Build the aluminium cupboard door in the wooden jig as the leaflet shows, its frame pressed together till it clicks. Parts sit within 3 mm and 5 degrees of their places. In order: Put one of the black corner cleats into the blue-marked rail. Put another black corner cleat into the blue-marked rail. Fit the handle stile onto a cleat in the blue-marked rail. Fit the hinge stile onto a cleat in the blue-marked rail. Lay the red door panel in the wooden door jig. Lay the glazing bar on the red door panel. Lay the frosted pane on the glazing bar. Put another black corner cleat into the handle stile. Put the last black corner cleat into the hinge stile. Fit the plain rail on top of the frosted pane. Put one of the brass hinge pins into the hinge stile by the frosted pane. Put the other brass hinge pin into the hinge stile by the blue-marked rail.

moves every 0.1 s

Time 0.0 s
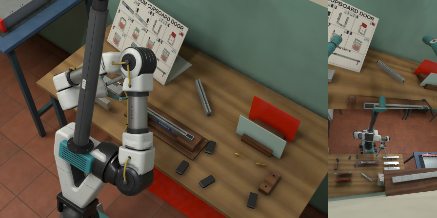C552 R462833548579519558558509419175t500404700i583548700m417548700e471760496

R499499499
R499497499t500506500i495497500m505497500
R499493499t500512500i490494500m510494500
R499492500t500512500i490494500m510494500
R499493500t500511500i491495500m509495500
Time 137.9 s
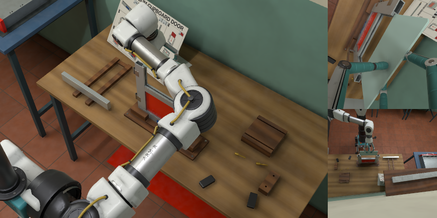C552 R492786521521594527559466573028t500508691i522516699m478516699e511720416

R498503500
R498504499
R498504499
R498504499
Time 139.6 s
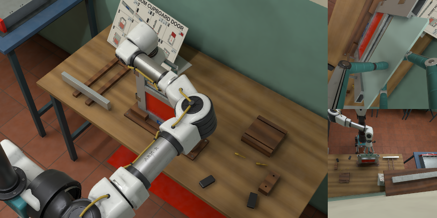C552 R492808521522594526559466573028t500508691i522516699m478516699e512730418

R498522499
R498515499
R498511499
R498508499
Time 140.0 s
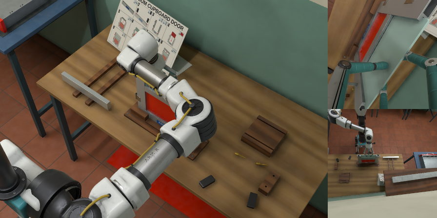C552 R492814521522594526559466573028t500508691i522516699m478516699e513733418

R499506500
R499505500
hold
hold
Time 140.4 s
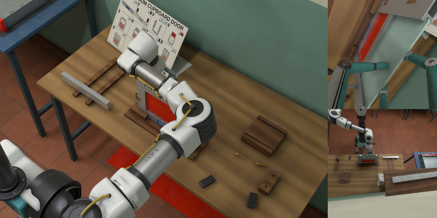C552 R492816521522594526559466573029t500508691i522516699m478516699e513734418

hold
Rt500471509i512507500m488507500
Rt500469510i519511499m481511499
Rt500468510i521513499m480512499
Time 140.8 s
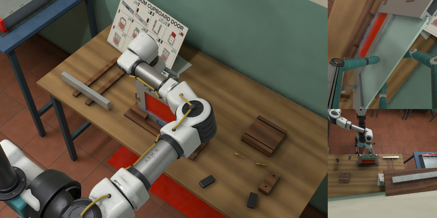C552 R492817521522594526559466573056t500481700i535523699m465523699e513735418

Rt500473503i509506500m491506500
Rt500494500i496496501m503496501
Rt500505498i492493501m507493501
Rt500513499i493494501m507494501
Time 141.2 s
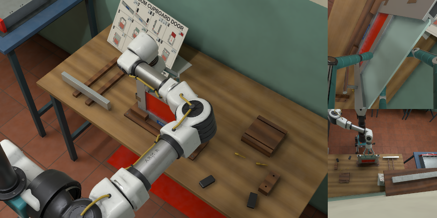C552 R492816521522594526559466573059t500474700i535521700m465521699e513735418

Rt500508499i497497500
hold
Rt500502499
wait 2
R498495499t500492500i496497500m504497500
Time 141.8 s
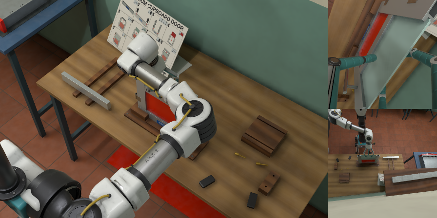C552 R492816521522594526559466573051t500480699i533519699m467519700e513735418

R498490499
R498482500i496497500m504497500
R498474500i496497500m505497500
R498466500i496497500e499482497
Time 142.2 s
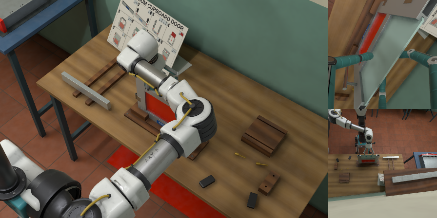C552 R492814521522594526559466573050t500472699i529516700m471517700e513733418

R500459499500498499500t500507499i491495498m509495498e500478495
R510450498498485496500t500515496i482490494m518490494e503473491
R522443497496470491500t500498500i500501500m499500500e509471483
R537442493494458488500i506504502
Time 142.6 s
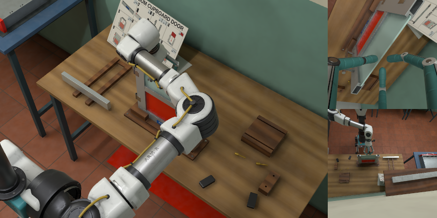C552 R494799521521594527549465580022t500482697i515508696m486509696e514725416

R548446487493452485500
R556455481493450484500m497502501
R561463475493449483500e530487457
R564473468493450483500e532492453
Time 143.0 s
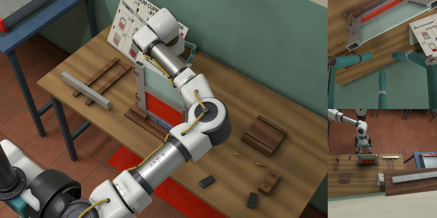C552 R510784516521593531497468595044t500472699i524514699m475514699e521719404

R565481463493450482500e533496448
R564491457493450481500e534503443
R563500452493450481500e533508439
R560510448493450480500e532515435
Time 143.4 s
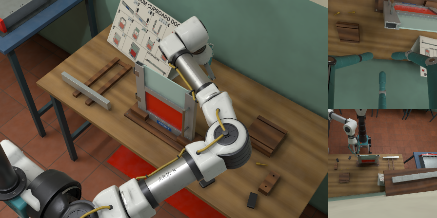C552 R530780504520591536444481581044t500472699i524514699m475514699e531718387

R557518445493452480500e529519433
R552526443493453480500e525521433
R548533442494455481500e521523432
R543540442494458482500
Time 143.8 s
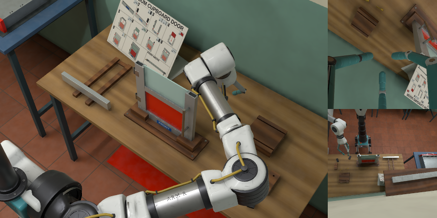C552 R547787486520590539410501544044t500472699i524514699m475514699e539724366

R540545442495460482500
R536550443495462482500
R532553445495463483500
R528557446495465483500
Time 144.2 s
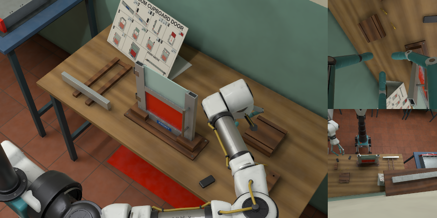C552 R559802469520589542402520504044t500472699i524514699m475514699e542733346

R525559448496467484500e498524448
R522562449496468484500
R520563450496469484500
R517566452496470485500
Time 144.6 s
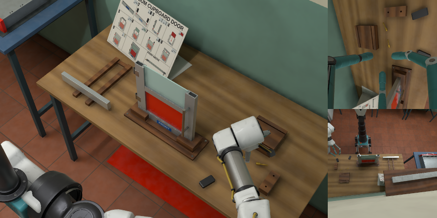C552 R566818455519588544410533473044t500472699i524514699m475514699e541740331

R515568454496471485500
R513570457497472485500
R512572459497472485500
R509574462497473485500e495517484
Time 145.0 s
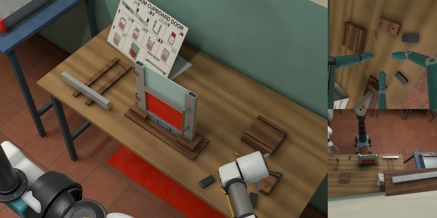C552 R571842440519587547431545443044t500472699i524514699m475514699e538747322

R508574465497473485500
R505568472498475486500
R504561479498477487500
R502547488498481490500
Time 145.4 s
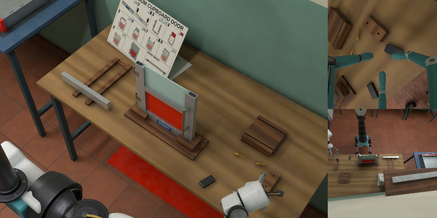C552 R574864430518585549457552426044t500472699i524514699m475514699e538753320

R501533494499486492500
R500519498499491495500
hold
hold
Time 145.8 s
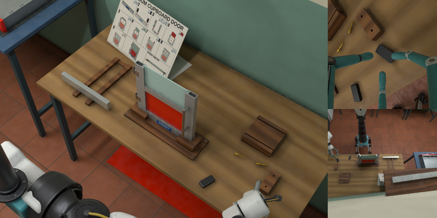C552 R574873429518585550470553421044t500472699i524514699m475514699e538756323

hold
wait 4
R499498501
hold
hold
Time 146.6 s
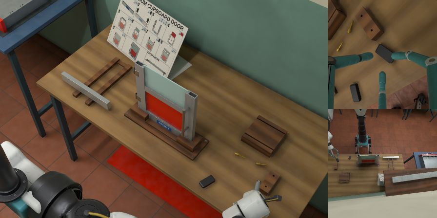C552 R574873429518585550470553420044t500472699i524514699m475514699e538756323

hold
hold
R501508503
R503518507
R504526510
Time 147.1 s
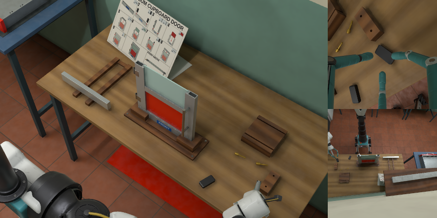C552 R575875430518585550470553420044t500472699i524514699m475514699e539757325

R503528512
R502525510501500499500
R501521508
R500516505
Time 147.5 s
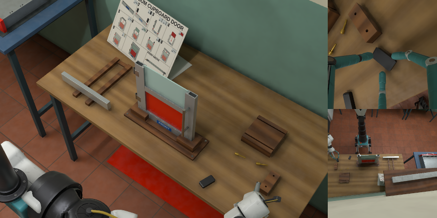C552 R576883433518585550471553420044t500472699i524514699m475514699e539762331

R500510504
R500506502
hold
hold
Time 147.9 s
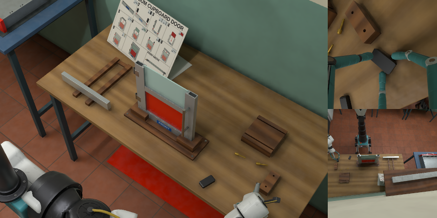C552 R577886434518585550471553421044t500472699i524514699m475514699e539765332

hold
hold
Rt500513501i481489498m520489498
hold
Rt500510500i481489497m520489497
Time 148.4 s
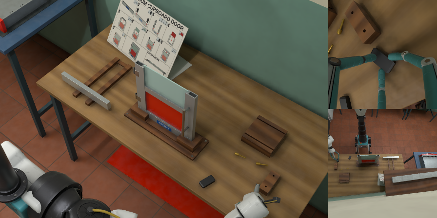C552 R577886434518584550471554421026t500482700i519507700m482507700e539765332

Ri476491494m525490493
Ri476494494m525493493
Ri476496494m524496493
Rm524498493
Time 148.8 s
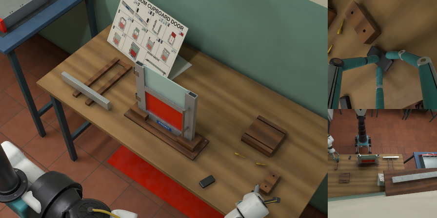C552 R577886434518584550471554421022t500485700i519504701m483502701e539765332

Ri475496493
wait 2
R498495500
R498492500
R498486500
